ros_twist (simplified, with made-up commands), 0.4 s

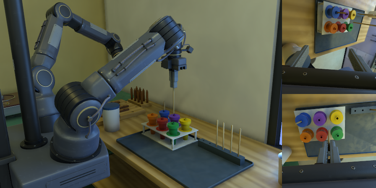R 568 -44 1065, 0 0 -100, 0 -100 0, 4. L 519 231 1059, 1 -65 -76, 0 -76 65, 91. Base. Camera -244 -947 1380, 55 78 -28, 81 -58 -4

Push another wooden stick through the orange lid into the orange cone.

right_twist: {linear: {x: -0.063, y: 0.202, z: 0.029}, angular: {x: 0.00, y: 0.00, z: 0.00}}
right_gripper: {position: 0.000}
left_twist: {linear: {x: 0.000, y: 0.001, z: 0.000}, angular: {x: 0.00, y: 0.00, z: 0.00}}
left_gripper: {position: 0.091}
cmd_vel: {linear: {x: 0.000, y: 0.000}, angular: {z: 0.000}}
